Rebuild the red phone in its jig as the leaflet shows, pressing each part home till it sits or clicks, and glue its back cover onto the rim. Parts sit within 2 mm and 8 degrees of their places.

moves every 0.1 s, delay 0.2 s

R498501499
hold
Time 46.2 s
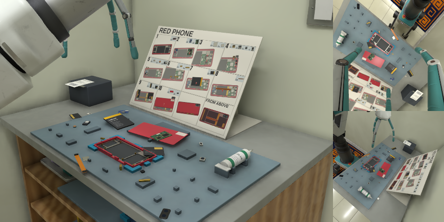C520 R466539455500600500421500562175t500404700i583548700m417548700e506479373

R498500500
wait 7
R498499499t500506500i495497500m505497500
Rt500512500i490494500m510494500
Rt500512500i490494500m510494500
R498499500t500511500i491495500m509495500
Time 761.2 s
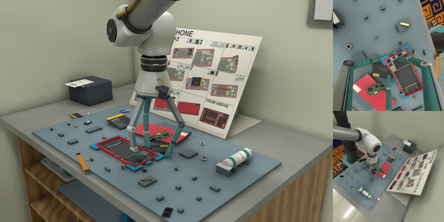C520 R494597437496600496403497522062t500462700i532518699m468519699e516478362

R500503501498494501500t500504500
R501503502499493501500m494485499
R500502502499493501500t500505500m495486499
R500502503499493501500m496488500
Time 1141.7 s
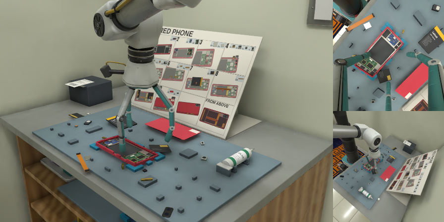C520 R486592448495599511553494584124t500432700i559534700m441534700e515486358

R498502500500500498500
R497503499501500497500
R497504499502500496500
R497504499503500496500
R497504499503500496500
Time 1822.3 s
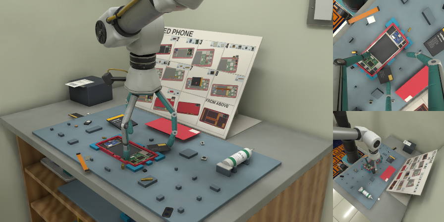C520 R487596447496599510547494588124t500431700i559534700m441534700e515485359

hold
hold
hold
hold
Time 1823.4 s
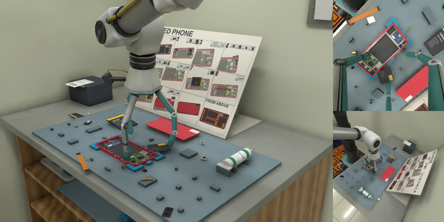C520 R487596446496599510548493587124t500432700i559534700m441535700e515485359

Rt500499500
R498501500
R498505500
R498509500500499500500
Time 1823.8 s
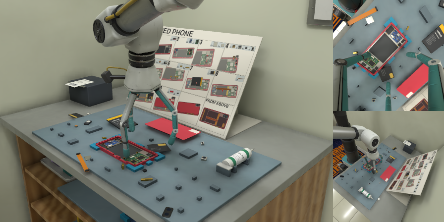C520 R488594446497599512551491585124t500432700i559534700m440534700e515485357

R497510500500497500500
R497510501500495500500
hold
hold
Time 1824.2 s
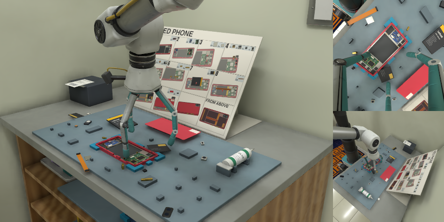C520 R487595446496599511550492586124t500431699i559534700m440534700e515485357

hold
R498508498
hold
hold
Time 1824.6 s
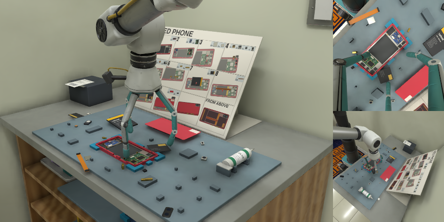C520 R487595447495599510548494588124t500431699i559534700m440534700e515485359

hold
Rt500500501
hold
hold
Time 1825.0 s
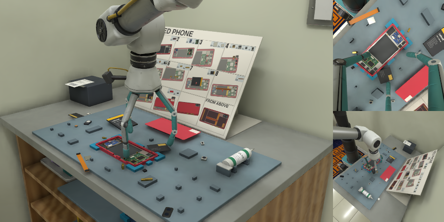C520 R487595447495599509548494588124t500432699i559534700m440534700e515485359

hold
hold
Rt500500501
hold
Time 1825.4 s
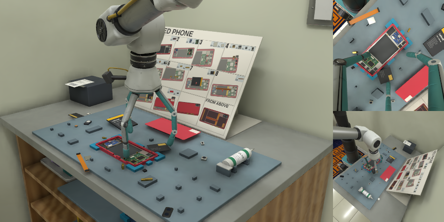C520 R487595447495599509548494588124t500432699i559534700m440534700e515485359

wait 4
R498507498
R499502498503503498500t500499502
R500498497503505497500
R500497497t500499501
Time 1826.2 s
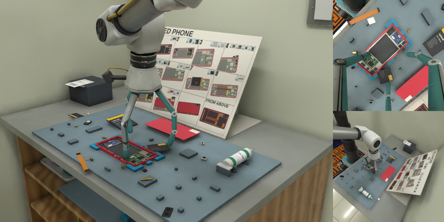C520 R487595447495599509548494588124t500432699i559534700m440534700e515485359

hold
hold
R499501499t500500499
R499505500
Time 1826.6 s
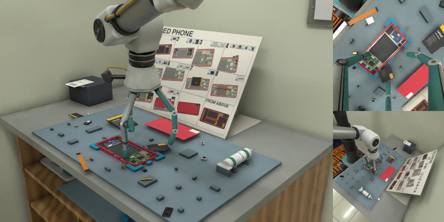C520 R488594446497599511551492586124t500431701i559534700m440534700e515485357

R499509500500500501500t500500499
R497509501500498501500
R496507501500496501500e500499508
R496506501500495500500
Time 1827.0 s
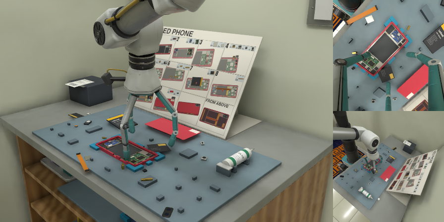C520 R488595446497599512551492586124t500432700i559534700m440534700e514486357

R496506500501497499500
hold
hold
R498505499
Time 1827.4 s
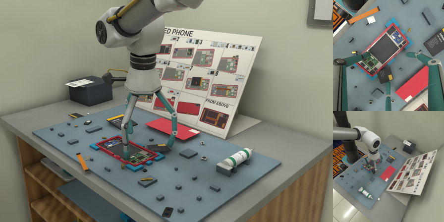C520 R487596446496599510547493588124t500431699i559534700m440534700e515485359

hold
hold
hold
hold
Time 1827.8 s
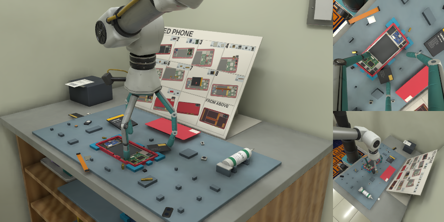C520 R487596446496599510547493588124t500432699i559534700m440534700e515485359

hold
hold
Rm501500500
hold
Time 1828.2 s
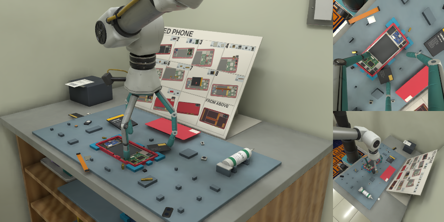C520 R487596446496599510547493588124t500432699i559534700m440534700e515485359

Rt500500501
hold
hold
hold
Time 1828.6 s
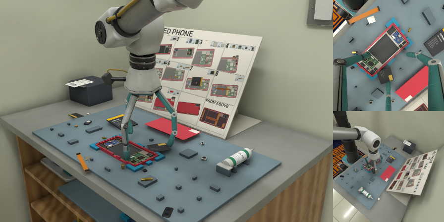C520 R487596446496599510547493588124t500432699i559534700m441534699e515485359

R498505499
R499500498502503499500
R500495498502505498500
R500495498
R499495499502503499500t500499500
hold
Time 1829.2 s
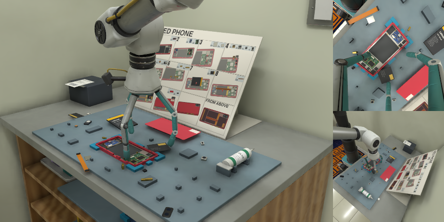C520 R488595446497599511550492586123t500432700i559534700m441534699e515485358

R499500500t500500499
R498505500
R498509500500499500500
R497510500500497500500
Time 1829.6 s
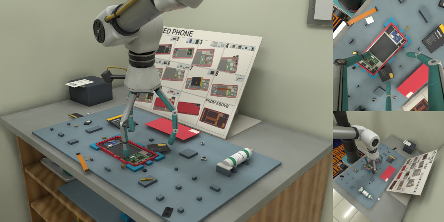C520 R488594446497599512552491585124t500432700i559534700m441534699e515485357

R496508501499495500500
R496507500500496500500
Rt500498501
hold
